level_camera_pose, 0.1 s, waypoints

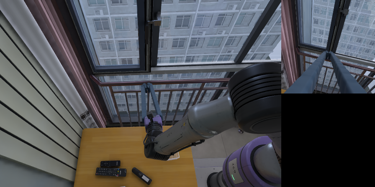R 15 856 581, -8 35 93, 99 -7 11, 0. Camera 2054, -2 84 54, 100 3 0
R504714395492535593599493511000

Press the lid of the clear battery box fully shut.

R504725387492537593599493511000
